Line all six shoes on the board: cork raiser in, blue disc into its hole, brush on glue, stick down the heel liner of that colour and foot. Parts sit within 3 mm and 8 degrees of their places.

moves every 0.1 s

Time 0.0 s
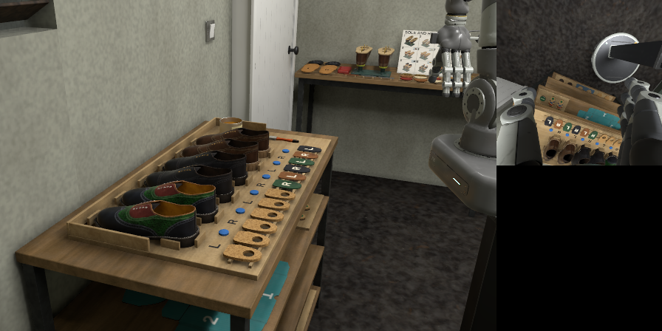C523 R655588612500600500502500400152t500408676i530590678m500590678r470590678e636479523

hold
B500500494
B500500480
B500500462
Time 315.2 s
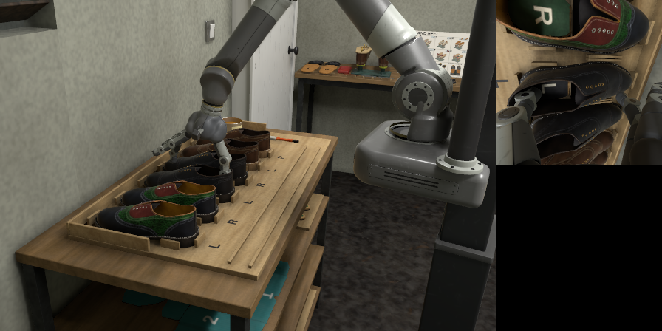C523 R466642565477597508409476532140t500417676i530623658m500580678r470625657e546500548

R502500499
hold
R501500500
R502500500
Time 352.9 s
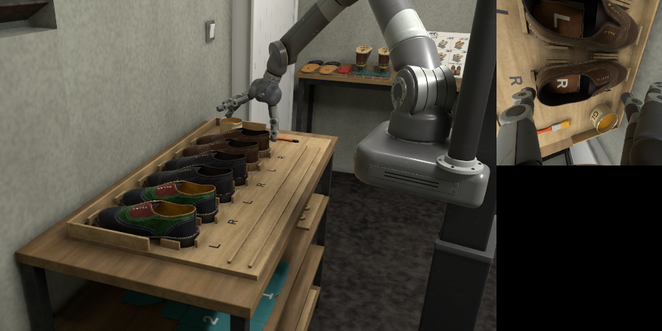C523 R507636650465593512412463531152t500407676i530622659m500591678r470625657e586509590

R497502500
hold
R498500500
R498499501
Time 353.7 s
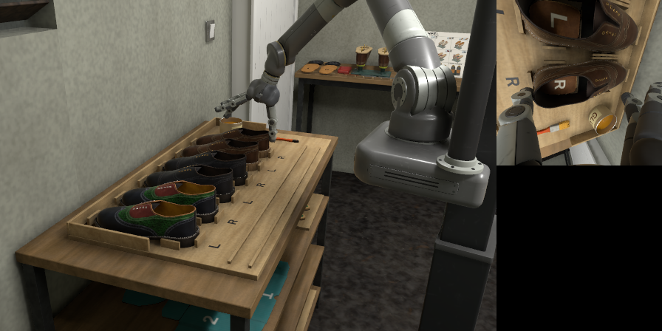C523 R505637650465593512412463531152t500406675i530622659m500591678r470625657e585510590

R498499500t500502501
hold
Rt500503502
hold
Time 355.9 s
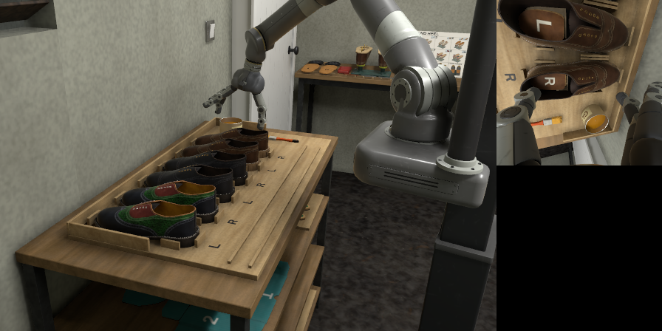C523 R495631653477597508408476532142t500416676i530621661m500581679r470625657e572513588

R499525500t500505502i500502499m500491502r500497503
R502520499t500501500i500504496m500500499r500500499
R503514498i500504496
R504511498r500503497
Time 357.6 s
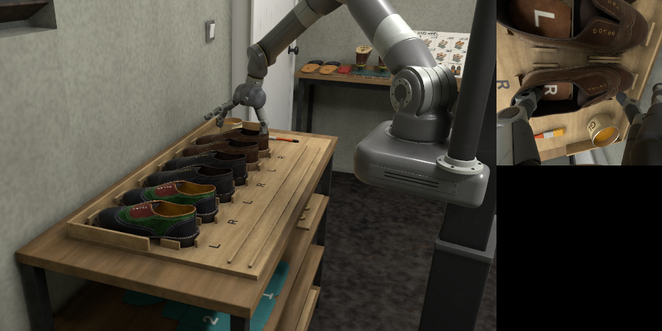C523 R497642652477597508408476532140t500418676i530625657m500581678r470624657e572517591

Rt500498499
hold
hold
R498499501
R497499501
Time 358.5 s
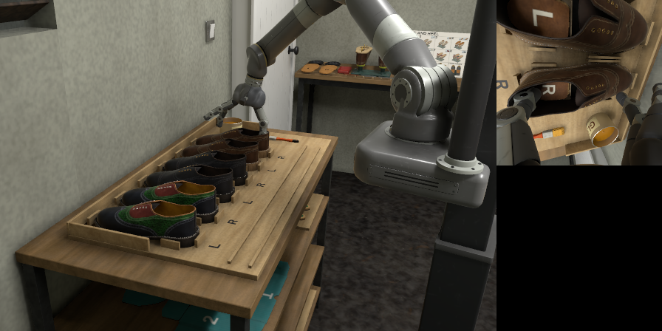C523 R497642652477597508409476532140t500417675i530625657m500581678r470624657e571517591

hold
hold
R501500500
hold
hold
Rt500500501
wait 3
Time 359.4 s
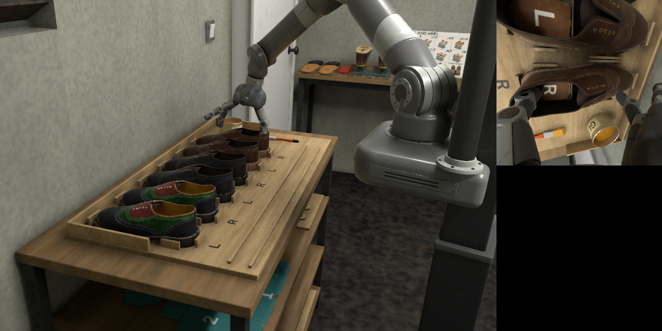C523 R497642652477597508409475532141t500417676i530625657m500581678r470624657e572517591

R494491502
R489482503t500496500m500504500
R489474502t500490500m500510500
R492470500t500493500
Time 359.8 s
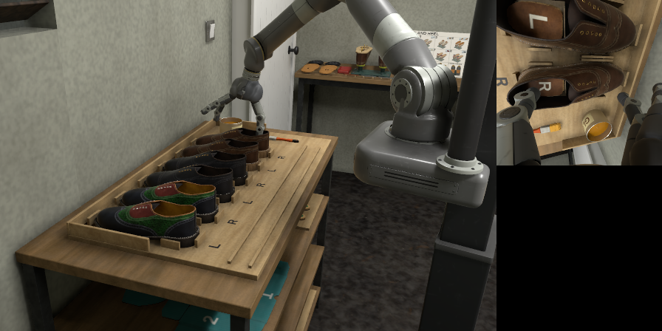C523 R494635653477597508409475532149t500413676i530625657m500586678r470624657e571515590

R496473498t500494500
R496479494500500499500
R491484482499500498500
R485487469
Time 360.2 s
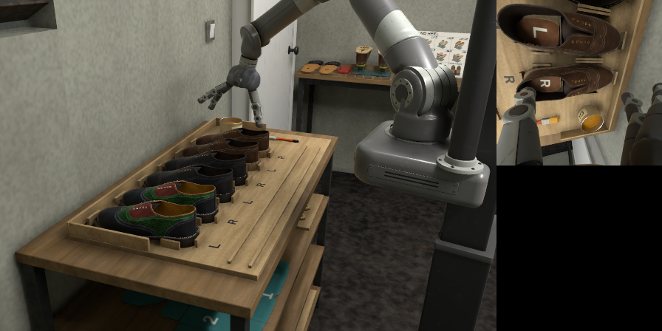C523 R491625649478597508408477532152t500407676i530625657m500591678r470624657e570510585

R481491457499500498500
R480496452499500497500t500501500e489488480
R478499450499500497500
R477500450499500497500
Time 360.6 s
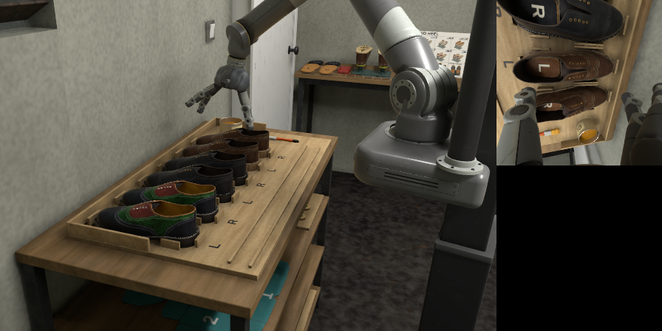C523 R482623629481598507408480533152t500408676i530625657m500591678r470624657e565505576

R477500450499500497500
R478500450499500498500
R479503451499500498500
R481507455499499498500
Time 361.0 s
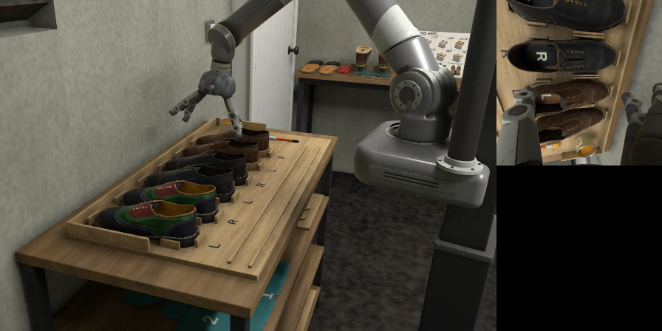C523 R473623607485599506407484533152t500408676i530625657m500591678r470624657e558502567

R485512468499499498500
R491516481
R498522490
R503527493
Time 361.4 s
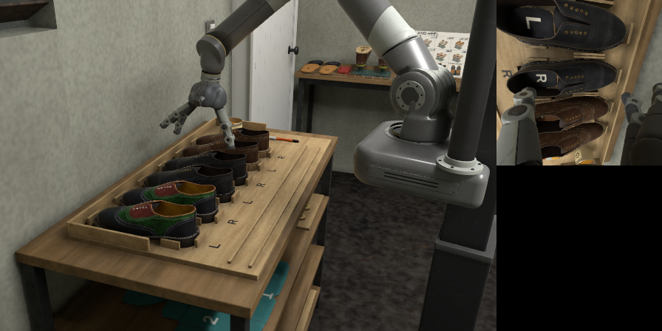C523 R468631597487599505407486533152t500408676i530625657m500591678r470624657e552504564

R508529495
R511528496500500500500
R509523497
R505517498
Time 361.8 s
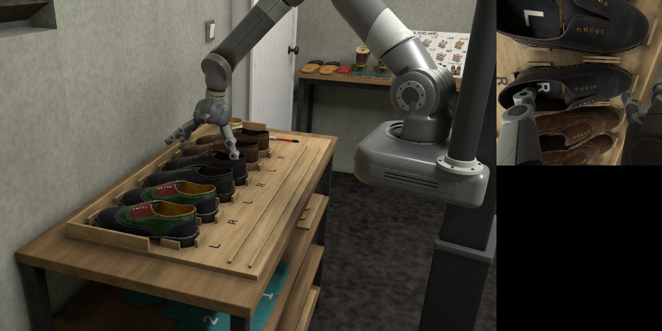C523 R472642595487599505407486533152t500408676i530625657m500591678r470624657e549507566

R502510499
R501505500
R500502500
R500502500
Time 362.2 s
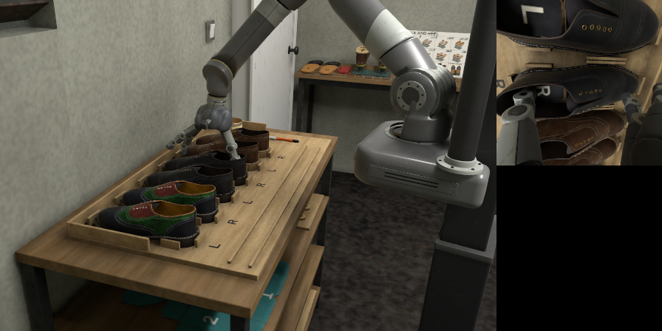C523 R473646595487599505407486533152t500408676i530625657m500591678r470624657e548509567

R501501500
R502501499
hold
hold
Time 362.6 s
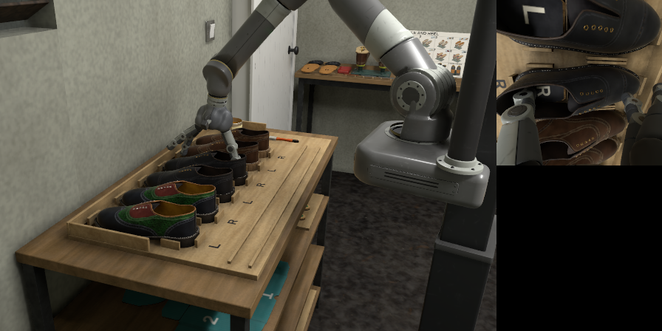C523 R473646595487599505406487533152t500408676i530625657m500591678r470624657e548509566

Rt500499499
R501501499
hold
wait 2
R501500500
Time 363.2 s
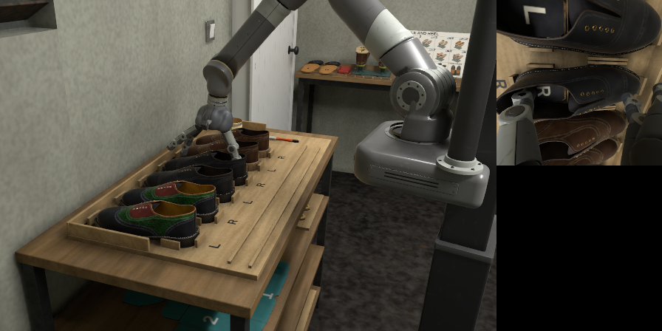C523 R473646595487599505406487532152t500408676i530625657m500591678r470624657e549508566

Rt500499500
hold
hold
R500502500
R499502500
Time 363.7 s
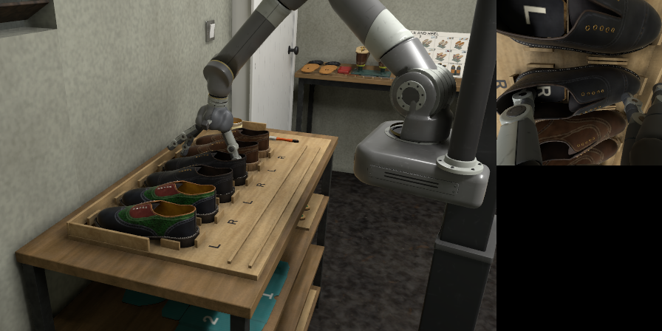C523 R473646595487599505406487533152t500407676i530625657m500591678r470624657e549508566

hold
R498502501
hold
hold
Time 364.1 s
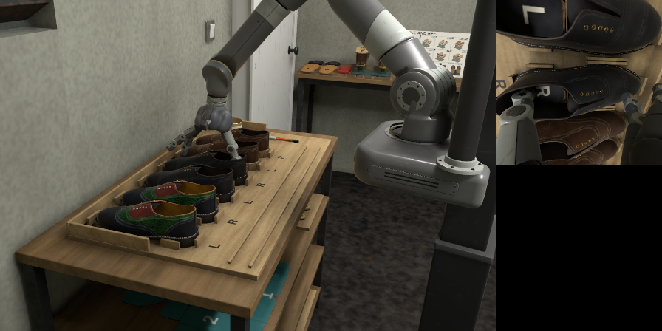C523 R473646595488599504406487533152t500406675i530625657m500591678r470624657e548509567

R499501500
Rt500501501
R498501501t500502501
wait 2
Rt500503501
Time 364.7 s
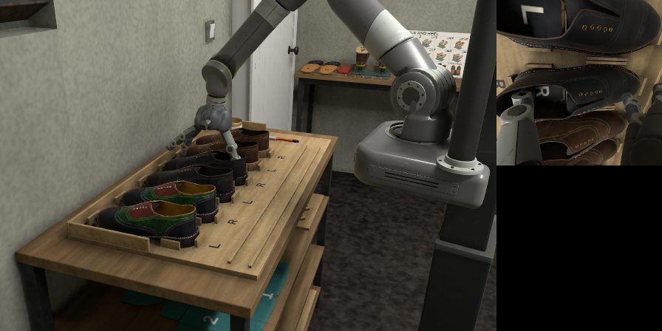C523 R473646595488599504406487533152t500405675i530625657m500591678r470624657e548509567

hold
Rt500504502
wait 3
Rt500504501
hold
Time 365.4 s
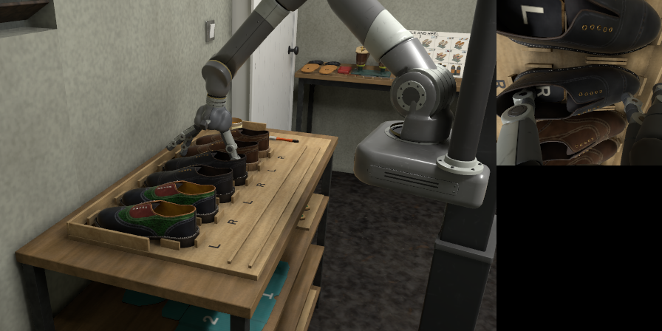C523 R473646595488599504406487533152t500407676i530625657m500591678r470624657e548509567

hold
R500501500
R500500500t500503502
hold
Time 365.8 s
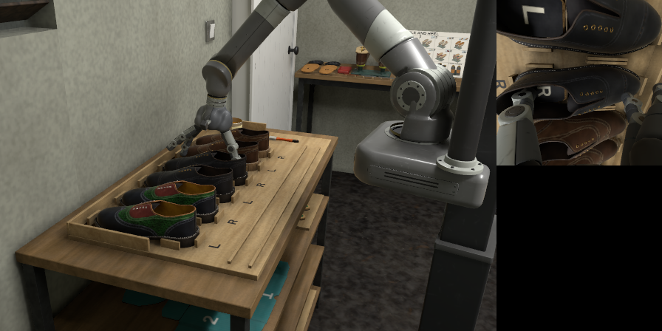C523 R473646595488599504406487533152t500408676i530625657m500591678r470624657e548509567

R500500500
hold
R500501500
R500501500t500501500
R501501500
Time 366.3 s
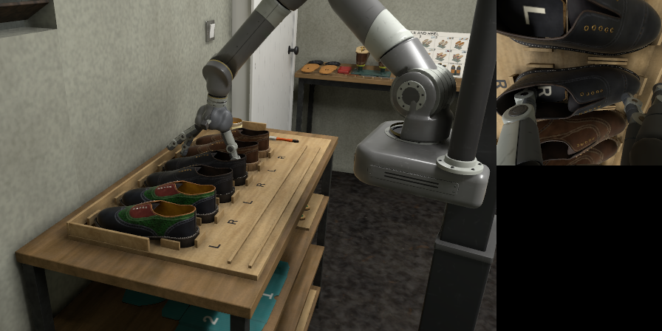C523 R473646595488599504406487533152t500409677i530625657m500591678r470624657e548509566

hold
Rt500499500
hold
Rt500499499
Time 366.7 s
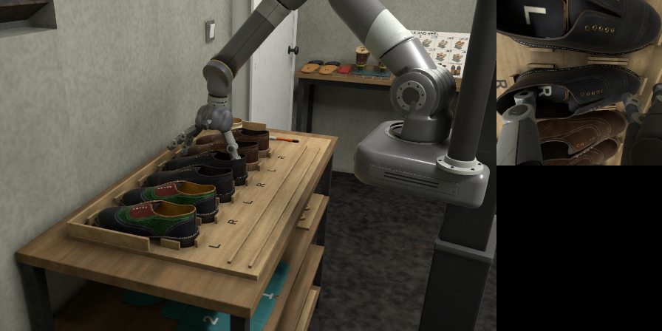C523 R473646595488599504406487533152t500409677i530625657m500591678r470624657e549508566

Rt500499499
hold
Rt500499499
Rt500499500
R499499500t500499500
R497490501
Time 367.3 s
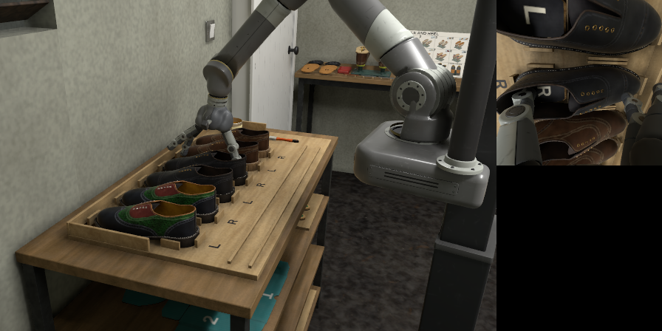C523 R473646595487599504406487533152t500407676i530625657m500591678r470624657e549508566

R493479502
R488471501
R484471498
R486476494
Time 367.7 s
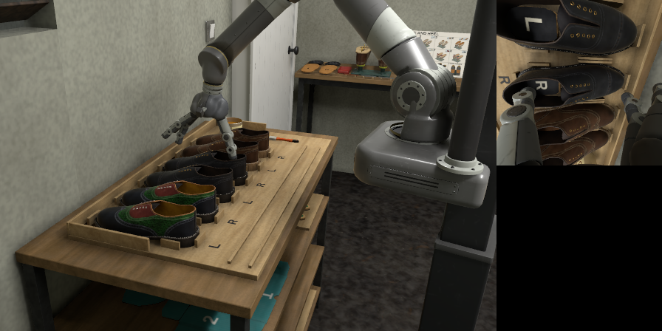C523 R468635595487599505407486533152t500407676i530625657m500591678r470624657e550505564

R491483490
R493486482e502494492
R492486475
R491491475
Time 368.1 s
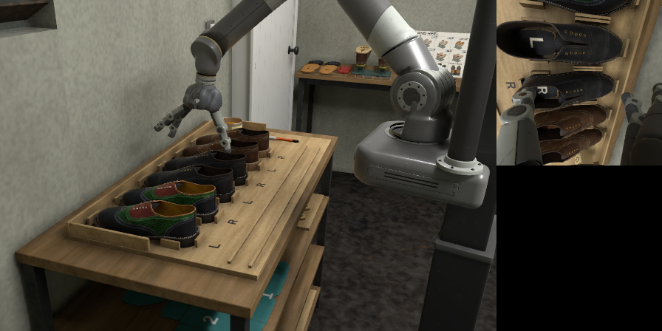C523 R465628587487599505407486533152t500407676i530625657m500591678r470625657e551502560

R492497477
R492501476
R491504473
R491507474
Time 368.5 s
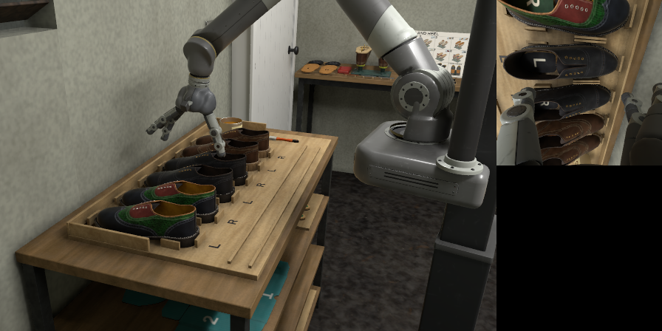C523 R461628576487599505407486533152t500407676i530625657m500591678r470625657e548502555

R493510479
R496516483
R500521484
R506525488
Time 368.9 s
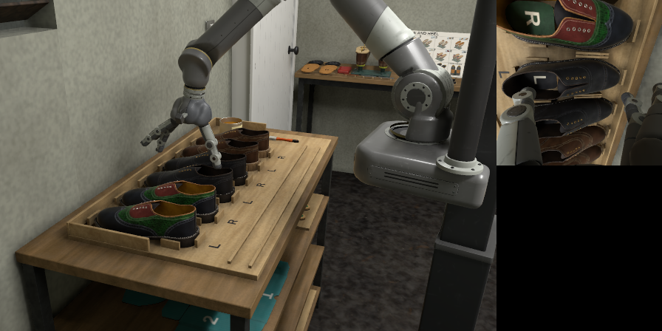C523 R459634568487599505407486533152t500407676i530625657m500591678r470625657e544504552

R510526493
R509522497
R505517498
R502510499
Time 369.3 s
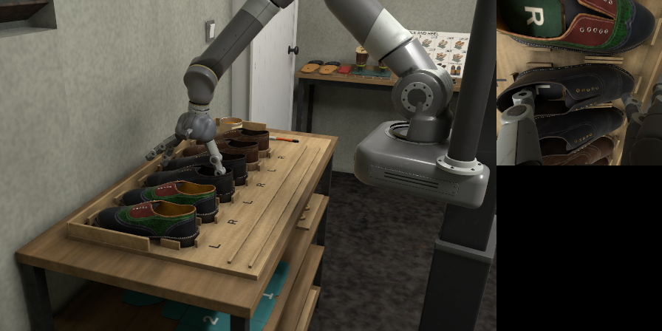C523 R462644566487599505407486533152t500407676i530625657m500591678r470625657e541506552

R501505500
R500502500
R500502500
hold
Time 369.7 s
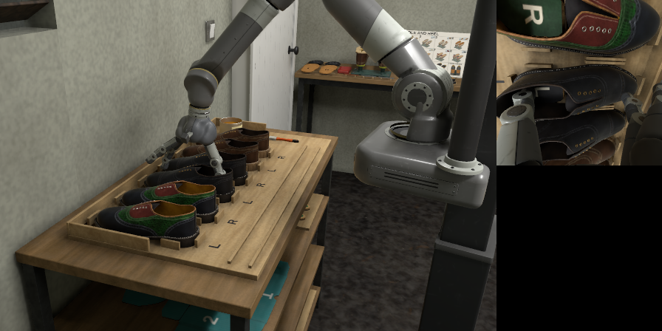C523 R462646566487599505406486533152t500407676i530625657m500591678r470625657e540507552

R501501501t500501500
R502501501
hold
hold
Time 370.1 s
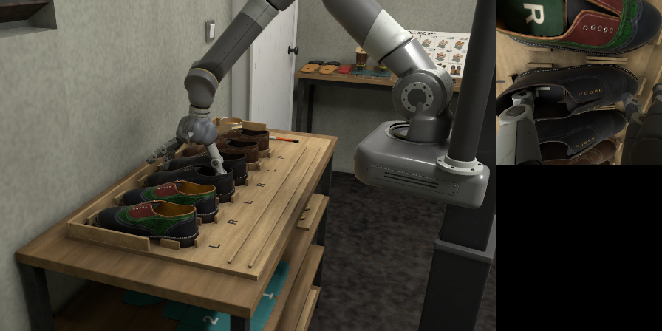C523 R463646566487599504407487533152t500407676i530625657m500591678r470625657e540507552

hold
R501501501
R501500502
hold
Rt500500501
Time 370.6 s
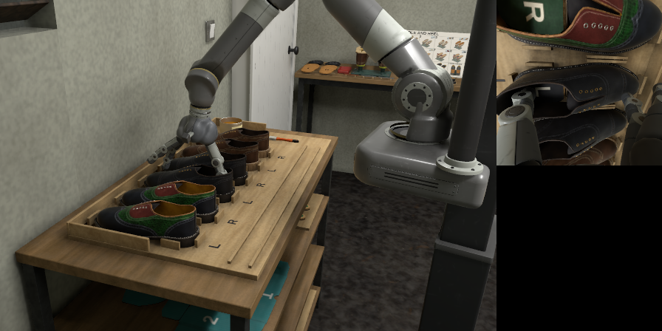C523 R463646566487599504407487533152t500407676i530625657m500591678r470625657e541507553

hold
hold
hold
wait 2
R501501500t500500499
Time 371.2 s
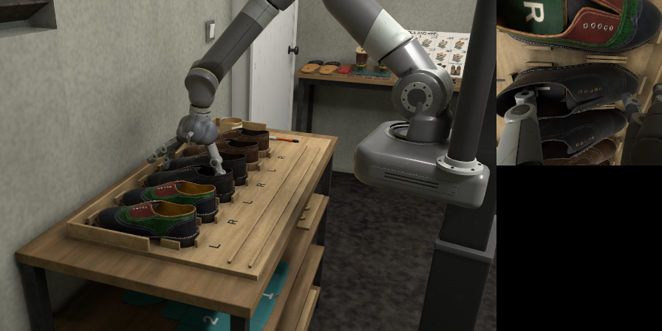C523 R463646566487599505406487533152t500408677i530625657m500591678r470625657e541507553

R501501501
R501501501
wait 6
Rt500499500
R501501501
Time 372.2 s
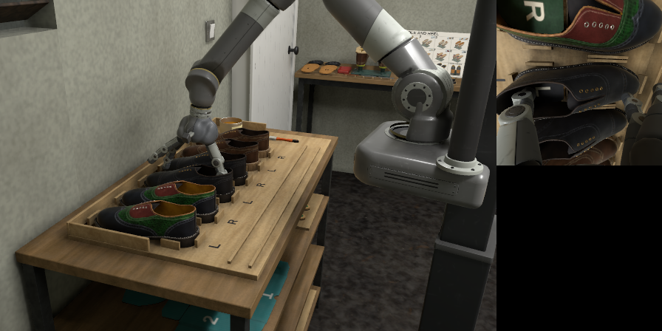C523 R463646566487599505407486533152t500407676i530625657m500591678r470625657e541507553

hold
R501501501
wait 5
Rt500501500
hold
hold
R500501501
R499501501
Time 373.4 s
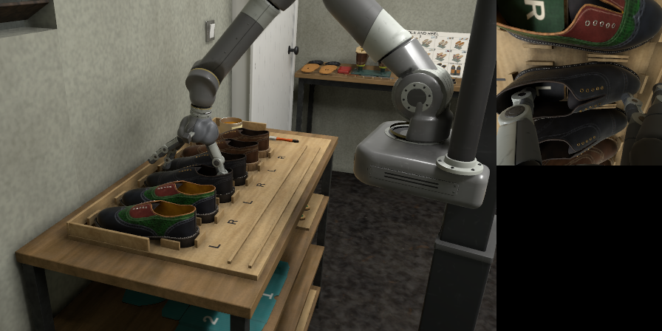C523 R463646567487599504407487533152t500407675i530625657m500591678r470625657e541507553

hold
R499501502
Rt500501501
hold
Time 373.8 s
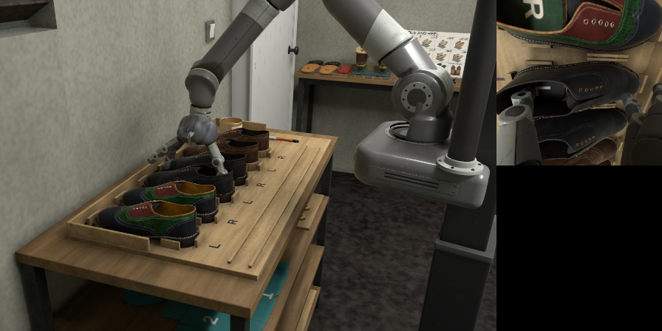C523 R463646567487599504407487533152t500406675i530625657m500591678r470625657e541507553

R499501501
hold
Rt500502501
hold
R500501501
hold
Rt500503501
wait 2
Rt500503502
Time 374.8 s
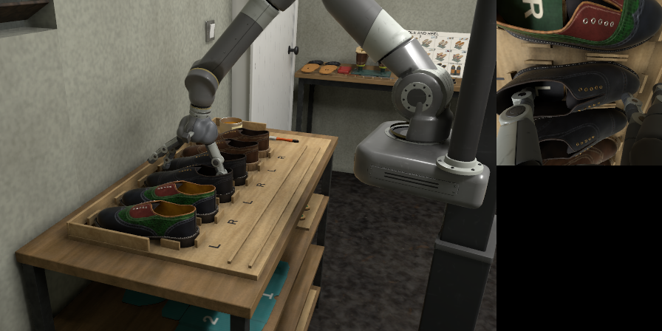C523 R463646567488599504406487533152t500407675i530625657m500591678r470625657e541507553

hold
R500500500
R500501499
R500501498
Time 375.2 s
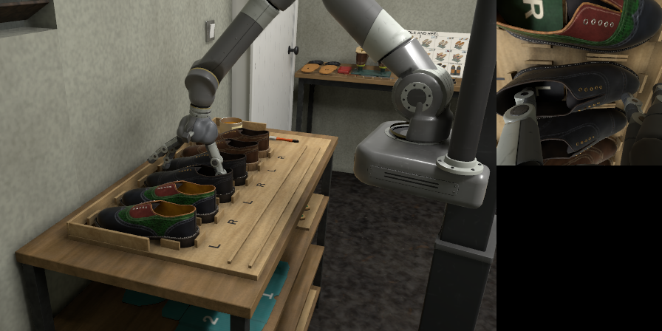C523 R463646567488599504406487533152t500408677i530625657m500591678r470625657e541507553

hold
Rt500502500
R500501498
hold
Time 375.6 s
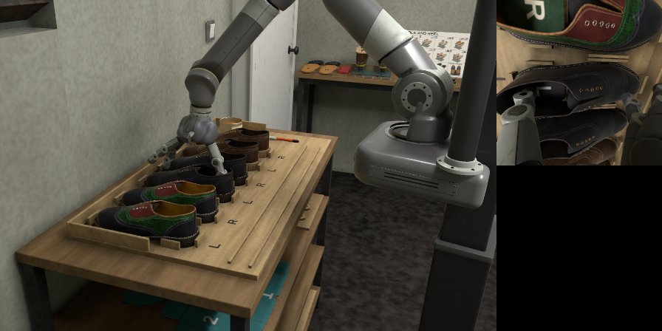C523 R463646567488599504406487532152t500408676i530625657m500591678r470625657e541507553

Rt500501500
hold
R500501499
hold
hold
Rt500500501
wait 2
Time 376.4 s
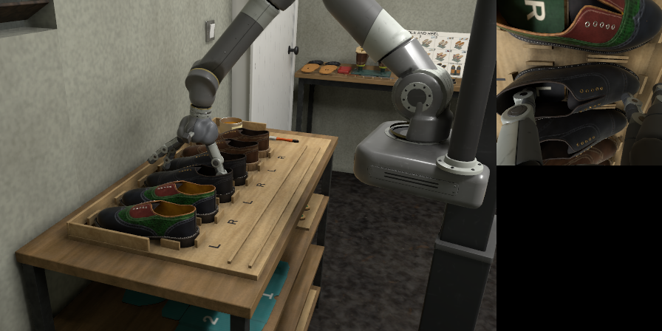C523 R463646566488599505406487532152t500408676i530625657m500591678r470625657e541507553

R500501499t500501500
Rt500500499
hold
hold
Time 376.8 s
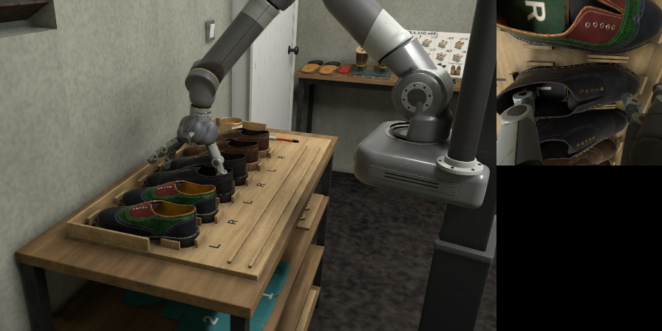C523 R463646566488599505406487532152t500408676i530625657m500591678r470625657e541507553

hold
hold
R500501499
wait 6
R497490501
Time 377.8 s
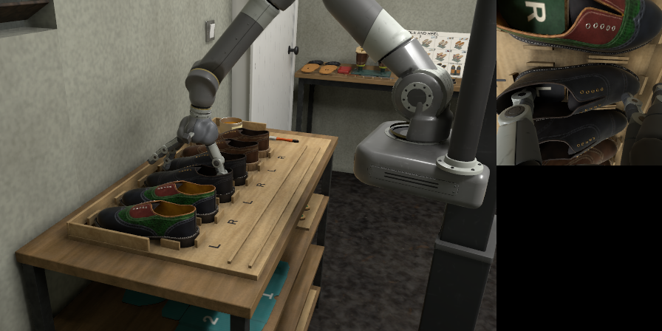C523 R463646566488599504406487532152t500407675i530625657m500591678r470624657e541507553

R493478502
R491470503
R491468504500500502500
R496473504501500503500
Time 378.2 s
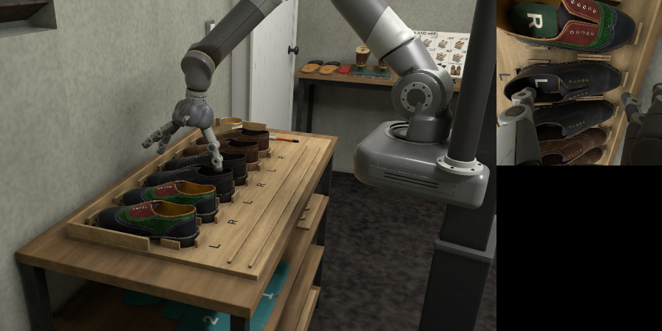C523 R459633568485599505407484532152t500407676i530625657m500591678r470625657e545503551

R505479502501501504500
R516482502502500506500
R524483503503500508500
R532491504504500511500
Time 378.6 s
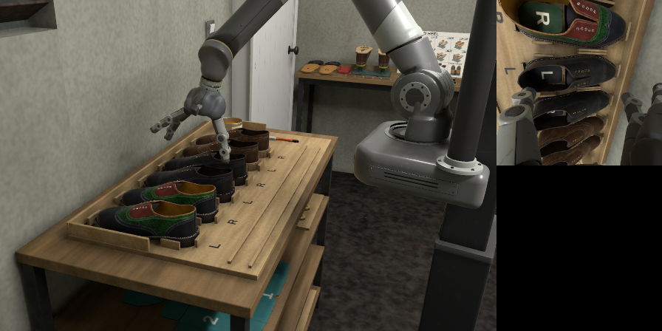C523 R467625569475596509409473532152t500408676i530625657m500591678r470625657e555494548

R535501504504500512500
R525514502503500508500
R511523500501500504500
R501525500
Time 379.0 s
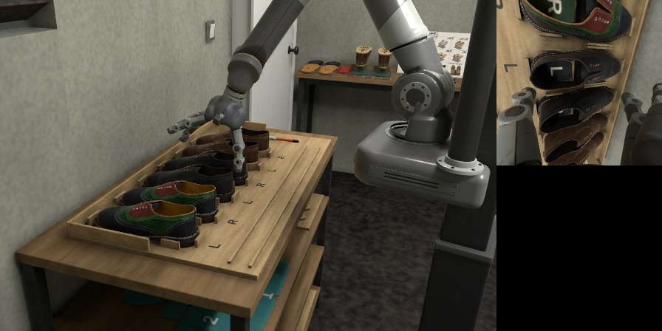C523 R476632569464593512413462531152t500408676i530625657m500591678r470625657e560490545

R499519500
R499511498
R498505498
R498502499
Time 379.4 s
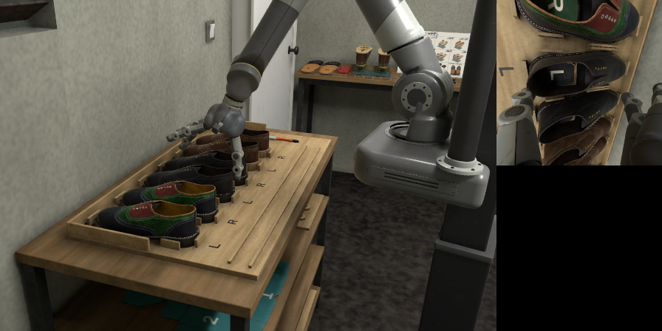C523 R475636569465593512413463531152t500408676i530625657m500591678r470625657e556492545

R498500499
hold
R498500499
R498500499
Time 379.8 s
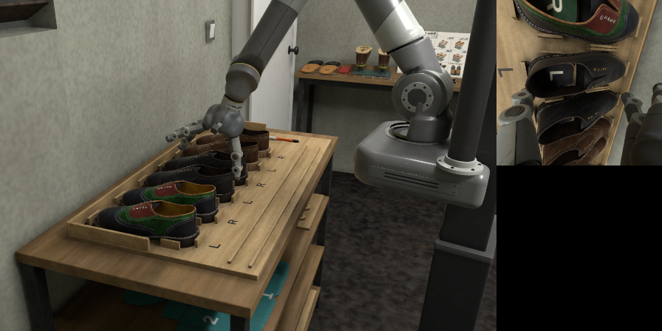C523 R474637568465593512412463531152t500407675i530625657m500591678r470625657e555493545

Rt500500501
R499500499
R499500499
hold
hold
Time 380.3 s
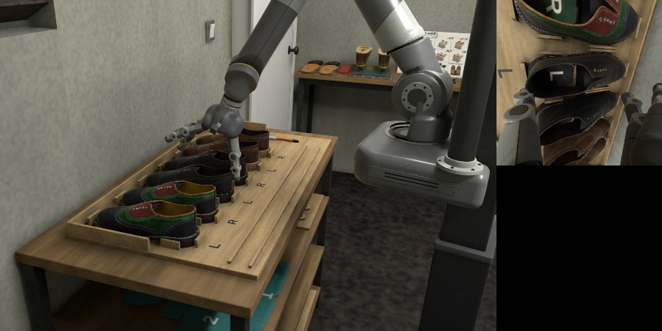C523 R474636568465593512412463531152t500406676i530625657m500591678r470625657e555493544

Rt500502500
hold
Rt500502500
hold
hold
